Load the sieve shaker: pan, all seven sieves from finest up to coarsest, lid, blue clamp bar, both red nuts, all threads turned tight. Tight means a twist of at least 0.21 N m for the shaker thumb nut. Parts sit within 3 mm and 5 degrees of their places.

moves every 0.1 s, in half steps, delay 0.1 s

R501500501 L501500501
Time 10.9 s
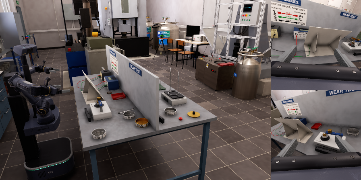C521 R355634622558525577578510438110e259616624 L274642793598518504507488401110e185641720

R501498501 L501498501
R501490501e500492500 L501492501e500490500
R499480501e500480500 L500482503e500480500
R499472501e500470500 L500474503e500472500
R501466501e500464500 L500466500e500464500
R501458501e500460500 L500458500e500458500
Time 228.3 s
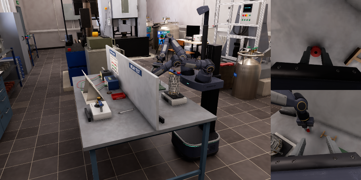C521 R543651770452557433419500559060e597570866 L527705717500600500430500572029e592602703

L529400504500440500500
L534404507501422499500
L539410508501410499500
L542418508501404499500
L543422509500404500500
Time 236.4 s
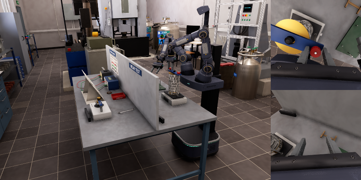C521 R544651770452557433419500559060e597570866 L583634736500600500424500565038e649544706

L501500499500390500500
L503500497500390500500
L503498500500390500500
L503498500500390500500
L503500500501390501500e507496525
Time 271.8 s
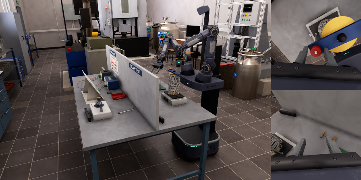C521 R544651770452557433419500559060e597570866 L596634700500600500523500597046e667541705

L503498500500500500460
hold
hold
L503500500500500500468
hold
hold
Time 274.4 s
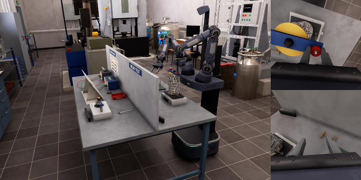C521 R544651770452557433419500559060e597570866 L596634700500600500533500406029e668543698

L503500500500606500500
L501498501500606500500
L503498500500606500500
L501498501501606501500
L501498501500606500500
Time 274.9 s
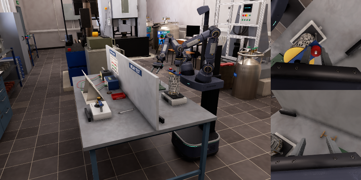C521 R544651770452557433419500559060e597570866 L596635700500600500440500420028e668543696

L503500500499610501500
L503500500499610501500
L503500500500610500500e500498503
L501500499500606500500
L503500500500608500500
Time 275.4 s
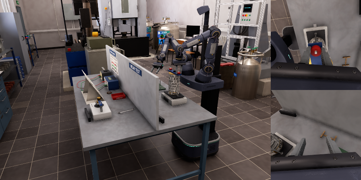C521 R544651770452557433419500559060e597570866 L596635700500600500400500505030e668543696

L501500499499610501500
L501500499499608501500
L501498501500598500500
L501498501500564500500
hold
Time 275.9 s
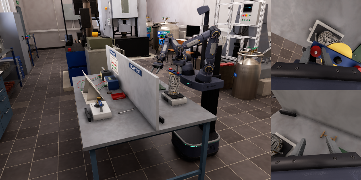C521 R544651770452557433419500559060e597570866 L596635700501600500444500583030e668544695

L501498501501506501500
hold
hold
L503498500500526500500
L503498500500548500500
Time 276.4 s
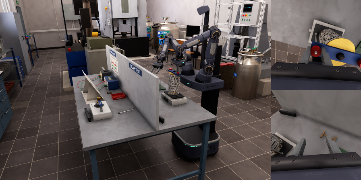C521 R544651770452557433419500559060e597570866 L596635700500600500450500587029e668544695

L501498501500536500500
hold
hold
L501500501501500501512
hold
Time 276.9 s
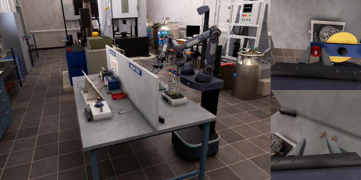C521 R544651770452557433419500559060e597570866 L596635700500600500470500595028e668544695

hold
hold
L503494500
L504474498
L505452497499500501540
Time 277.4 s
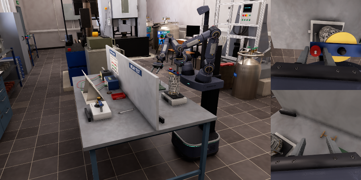C521 R544651770452557433419500559060e597570866 L596632700500600501469499595040e669544694

L522436493499500501540
L545432486500500500540
L572446479501500499540
L595462472500500500530
L606476469
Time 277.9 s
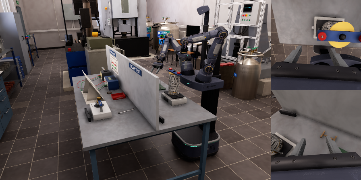C521 R544651770452557433419500559060e597571866 L611618695499600500470499595097e689547692

L603486469
L585494474e582534493
L563500484500500497500e558528492
L532502491
L511500497
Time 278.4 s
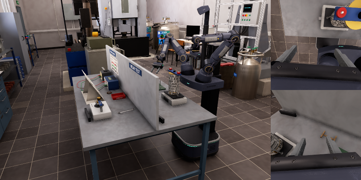C521 R544651769452557433419500559060e597571866 L630616690499600500470500595110e708554691

hold
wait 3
L501500501
L500498503
hold
hold
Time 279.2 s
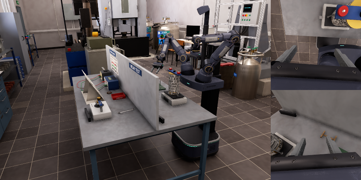C521 R544651770452557433419500559060e597570866 L630616690500600500470500595110e708554691

hold
hold
hold
hold
hold
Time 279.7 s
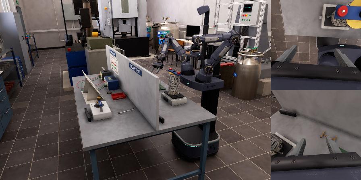C521 R544651770452557433419500559060e597570866 L630616690500600500470500595110e708554691

hold
hold
hold
hold
hold
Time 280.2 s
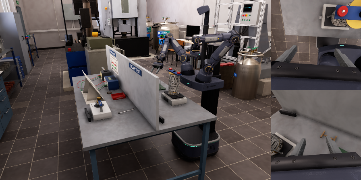C521 R544651770452557433419500559060e597570866 L630616690500600500470500595110e708554691

done
